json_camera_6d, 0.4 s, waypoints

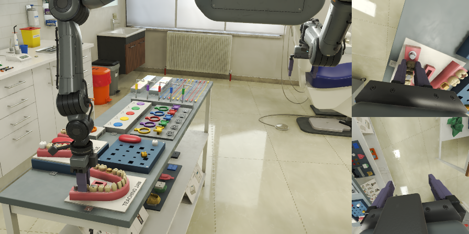R 566 -193 1582, -3 93 37, 97 11 -22, 94. L -301 224 1156, -4 93 37, 5 -36 93, 24. Base. Camera 690, 3 -93 -37
{"right": {"position": [0.566, -0.193, 1.582], "rotation": [0.243, -0.349, 0.905, 0.970, 0.113, -0.216], "gripper": 0.094}, "left": {"position": [-0.301, 0.224, 1.156], "rotation": [-0.998, -0.057, 0.034, 0.052, -0.363, 0.930], "gripper": 0.024}, "base": [0.000, 0.000, 0.000]}

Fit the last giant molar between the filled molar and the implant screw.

{"right": {"position": [0.566, -0.193, 1.583], "rotation": [0.242, -0.349, 0.905, 0.970, 0.113, -0.216], "gripper": 0.094}, "left": {"position": [-0.301, 0.224, 1.156], "rotation": [-0.999, -0.045, 0.029, 0.044, -0.362, 0.931], "gripper": 0.039}, "base": [0.000, 0.000, 0.000]}
